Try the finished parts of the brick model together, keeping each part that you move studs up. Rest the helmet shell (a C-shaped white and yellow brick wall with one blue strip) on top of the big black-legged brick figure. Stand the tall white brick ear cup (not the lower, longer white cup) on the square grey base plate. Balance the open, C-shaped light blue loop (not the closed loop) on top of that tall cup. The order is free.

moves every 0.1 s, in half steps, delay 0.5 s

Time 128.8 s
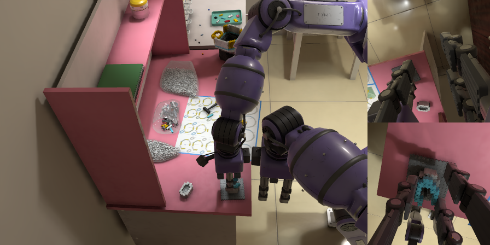C549 R508752407500600500501500600033e542647470 L535712376499600500483500402044e585651308

hold
hold
hold
hold
hold
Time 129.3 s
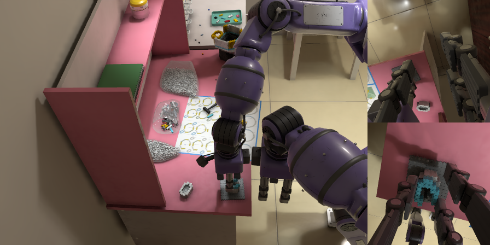C549 R507753407499600500501500600033e542647470 L535712376499600500483500402044e585651308

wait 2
R500486500
R502468499
R504450500
R513436499
R533428496
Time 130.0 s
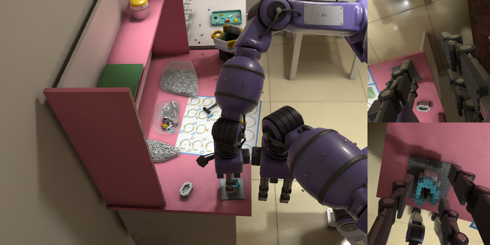C549 R507753407499600500501500600045e542647470 L535712376499600500483500402044e585651308

R555424495
R561430494
R557440494e516464519
R542454496e503490525
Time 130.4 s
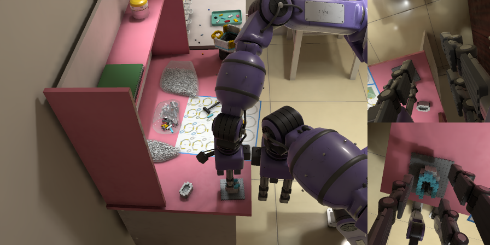C549 R508746407499600500501500600045e543643472 L535712376499600500483500402044e585651308

R527470496e497504521
R514488498e496506511
R504496498
hold
